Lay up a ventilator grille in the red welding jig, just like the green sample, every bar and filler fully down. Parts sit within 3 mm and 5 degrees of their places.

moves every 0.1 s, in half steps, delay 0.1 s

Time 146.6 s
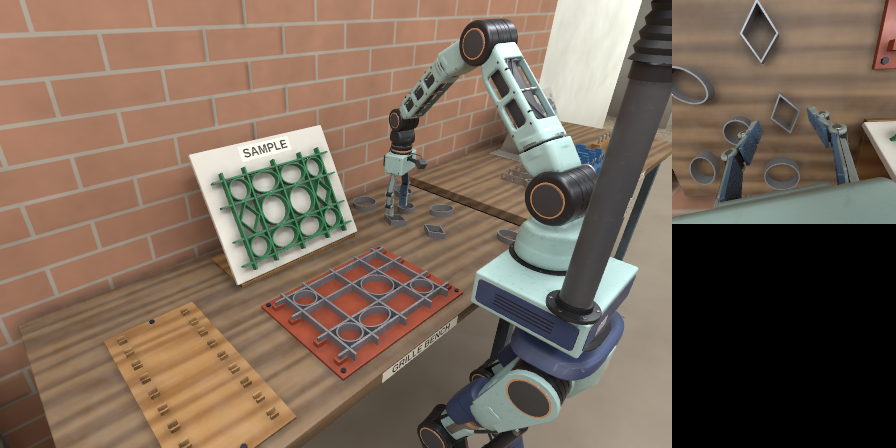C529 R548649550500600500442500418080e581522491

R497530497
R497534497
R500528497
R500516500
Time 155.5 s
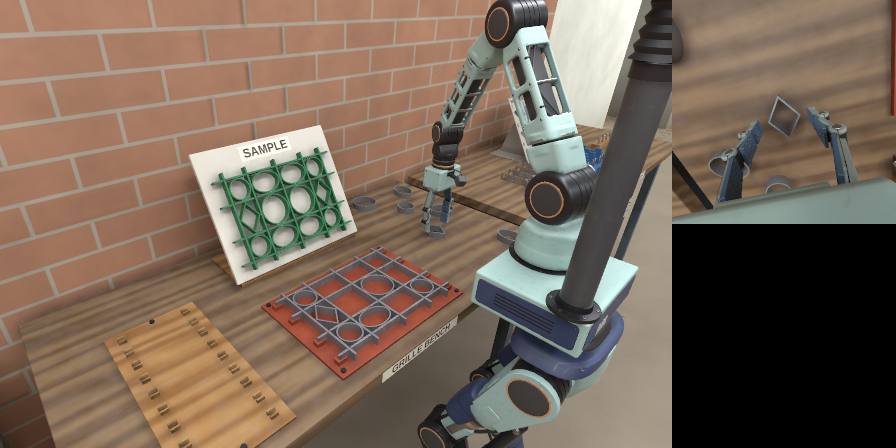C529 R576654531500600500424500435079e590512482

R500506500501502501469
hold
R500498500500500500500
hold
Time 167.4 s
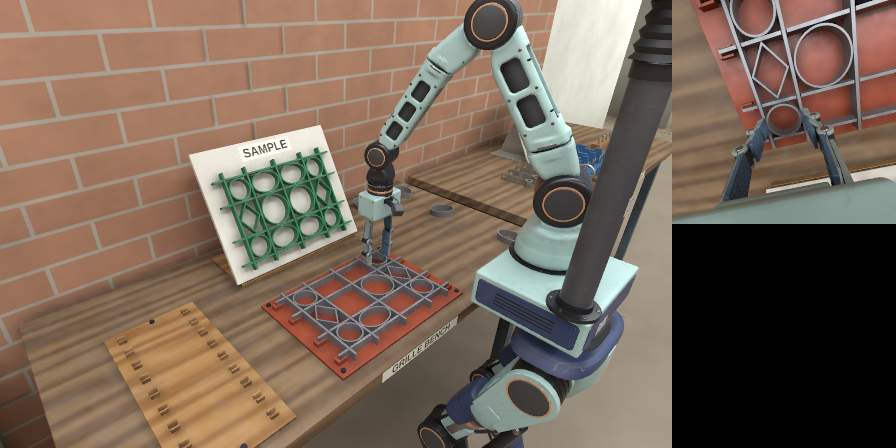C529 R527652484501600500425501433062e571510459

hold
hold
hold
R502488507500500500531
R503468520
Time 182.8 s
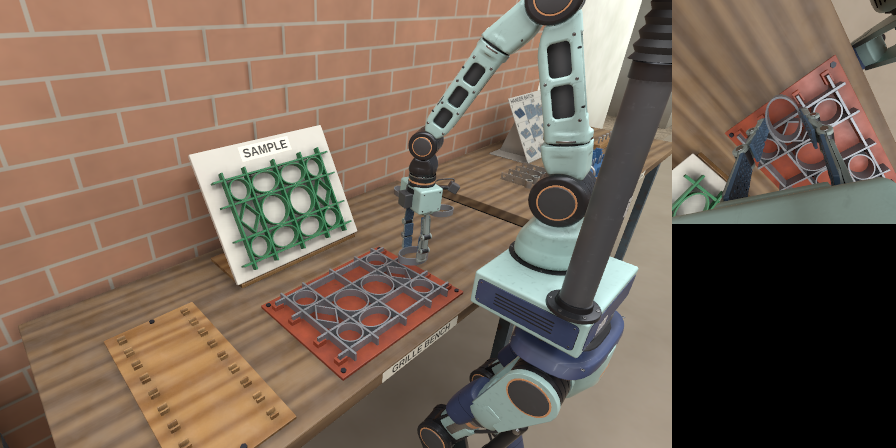C529 R548643470500600501545501411057e593500449

R461502388497466500500
R466508397497474500500
R475516423497484500500
R481522451499490501500
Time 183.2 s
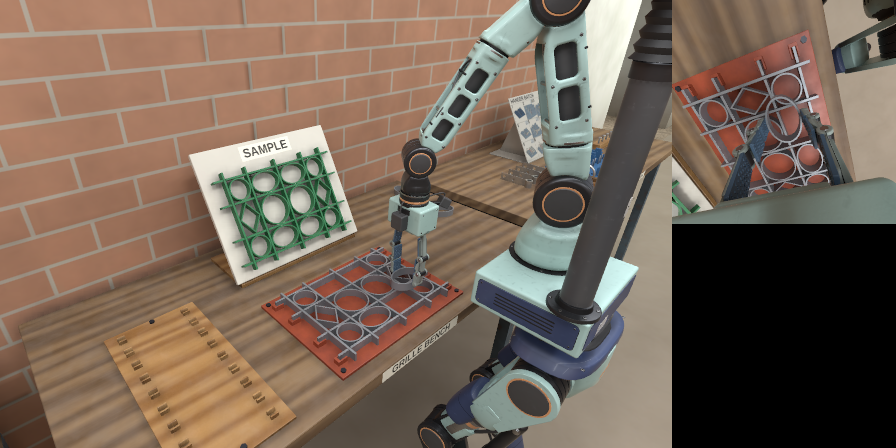C529 R540644447500600501564500423057e588501446

R491516478
hold
hold
hold
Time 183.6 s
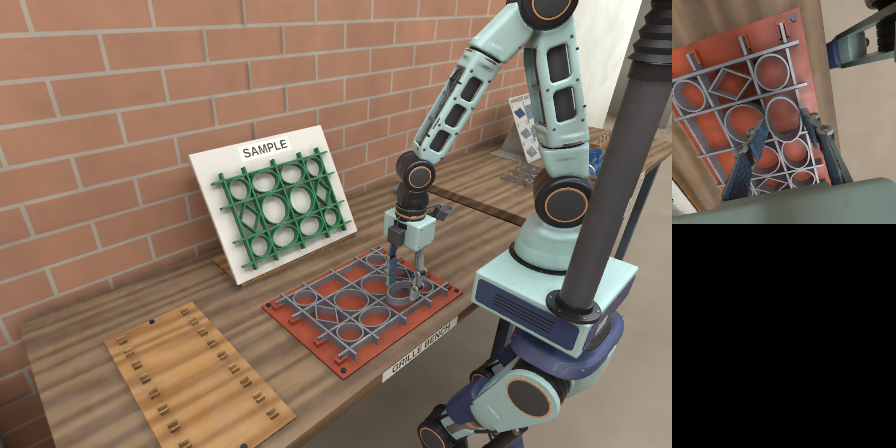C529 R538647442500600500566501425057e585502446

hold
R500504500499500499500
R500508500
R499510499
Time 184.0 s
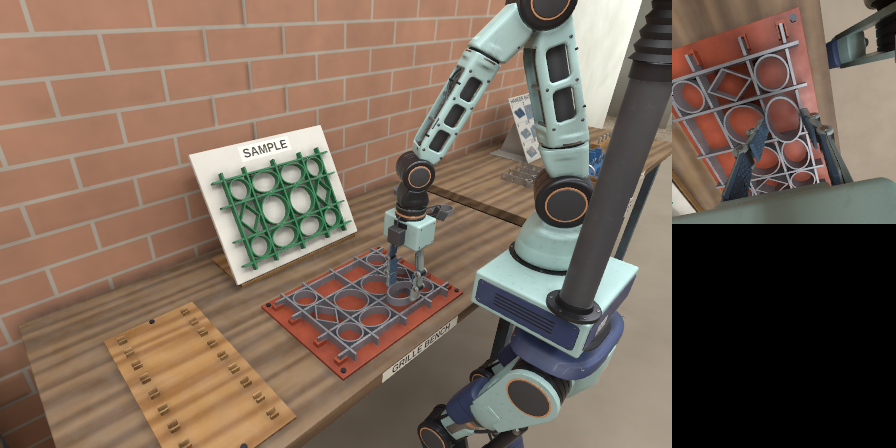C529 R538648442500600500566499425057e584503446

R500508500
R500508500
R500510500
R500510500
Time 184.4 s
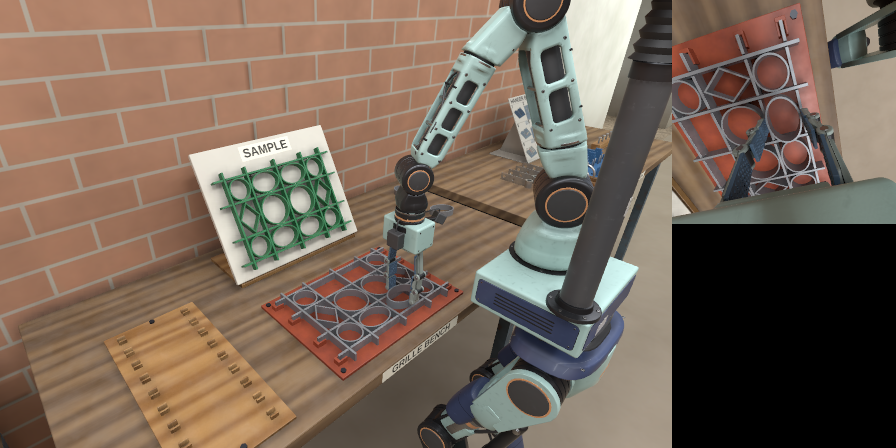C529 R538650442500600500566499425057e581503447

R500508500
R500508500
R500508500
hold
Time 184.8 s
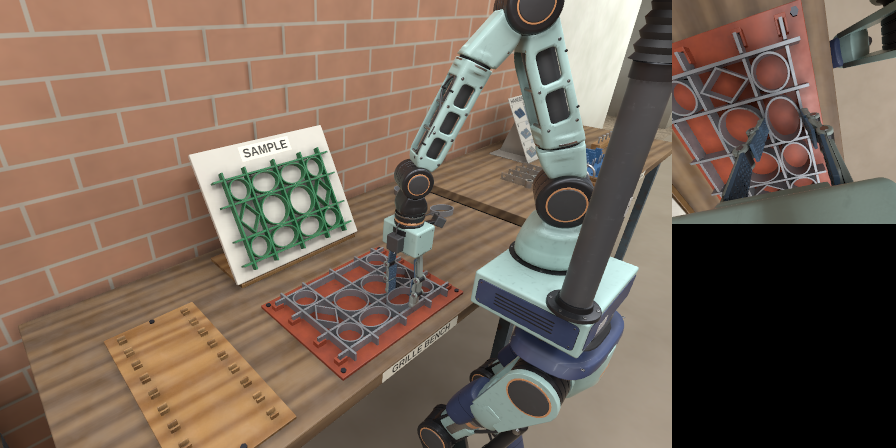C529 R538652442500600500566500425057e579504447

hold
R500500500
hold
R500500500500500500516
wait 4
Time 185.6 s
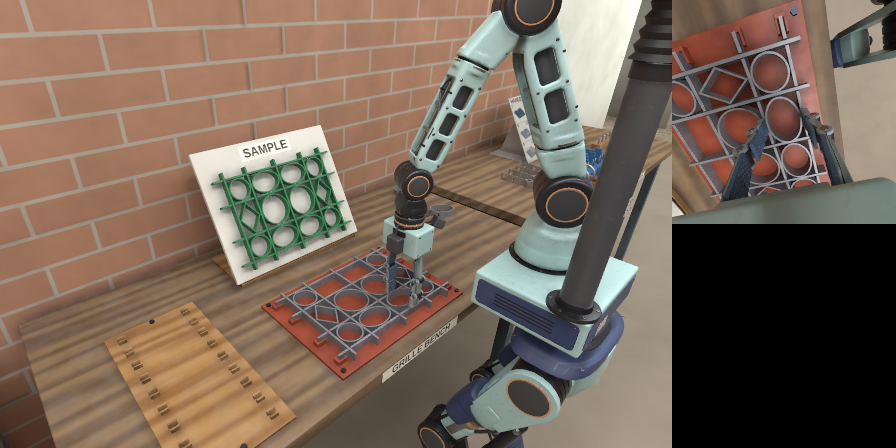C529 R538652442500600500566500425058e579504447

hold
hold
hold
R501496501500500500506
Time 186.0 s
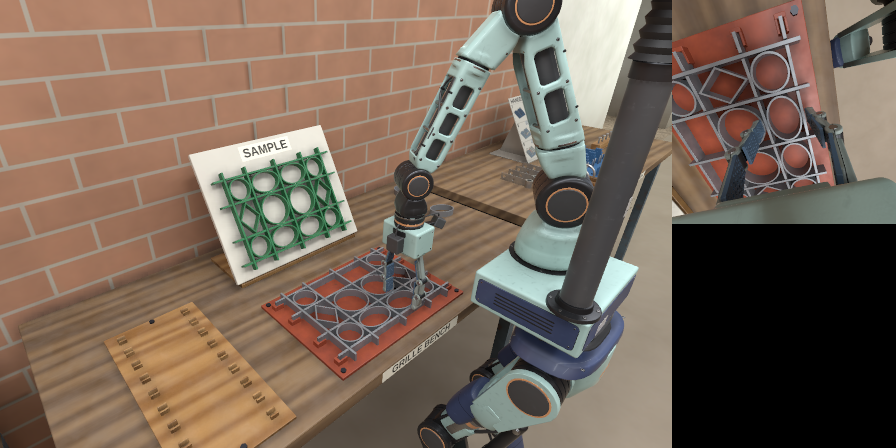C529 R538652442500600500566500425073e579504447

R506478511
R513462529
R527466562500504500500
R538478590500506500500
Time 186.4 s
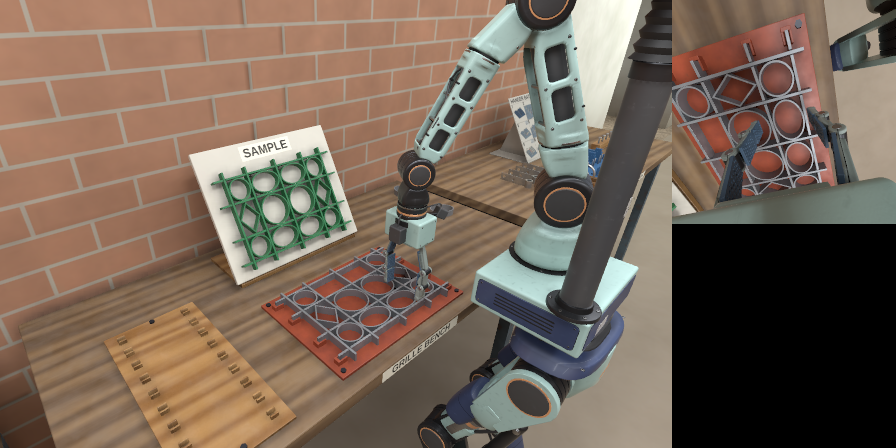C529 R540647447500600500566500425079e585502447

R543490605500510500500
R546498611501512499500
R547500612501512499500
R547500612501514499500
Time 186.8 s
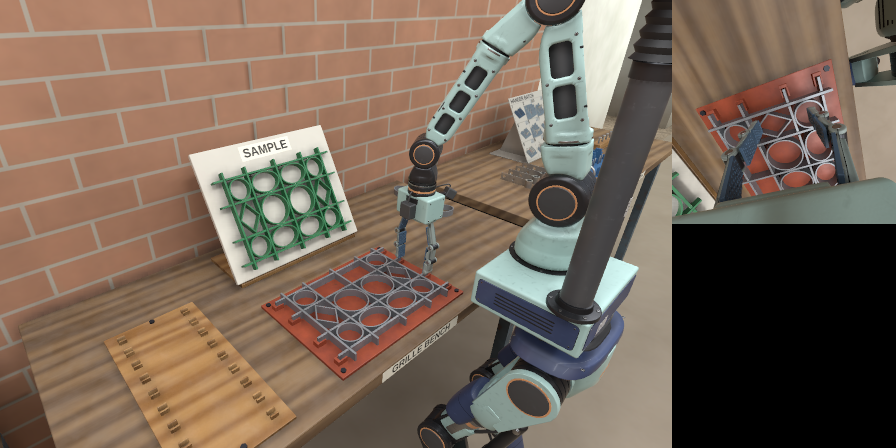C529 R551645473500600499559499419079e594501453

R547500612501516499500
R546502611501516499500
R547502615503516500500
R549500614504516499500
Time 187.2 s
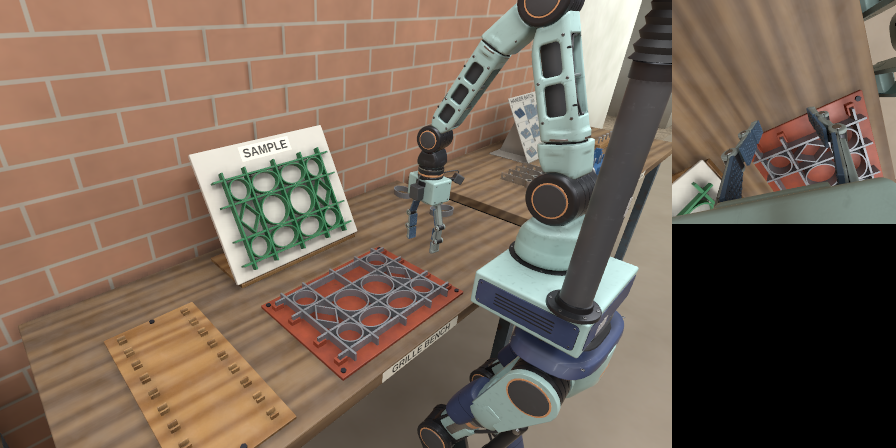C529 R561645497499600498549499413079e596502462

R547500612503518497500e498514542
R546500614501518499500e497518547
R547502612501516499500
R549500611503516500500
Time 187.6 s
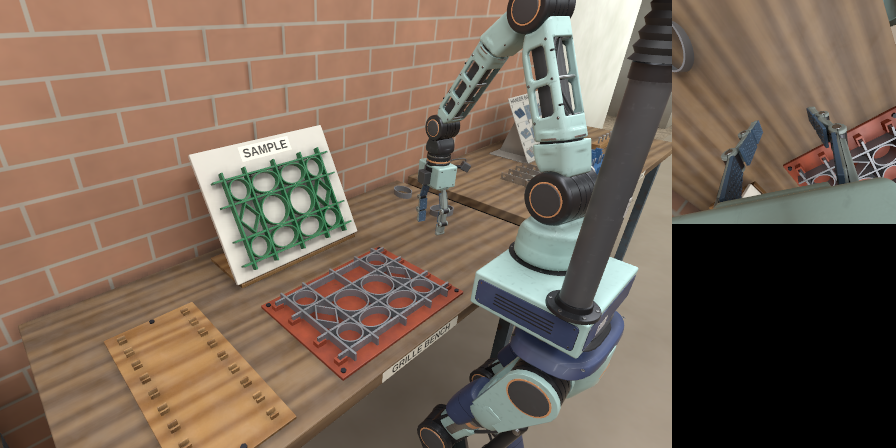C529 R570645518500600499539499408079e596505470

R546500611503516500500
R547500615503516500500
R547502612501514499500
R546502608501512499500
